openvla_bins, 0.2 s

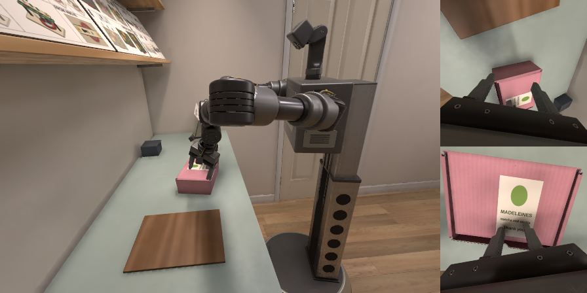R -66 91 1033, -9 93 35, -21 -36 91, 40. L -86 103 853, -26 76 60, -86 -47 22, 77. Base. Camera 552, -5 -93 -37

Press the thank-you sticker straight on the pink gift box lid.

128 128 128 128 128 128 92 128 128 128 128 128 128 179 128 128 128
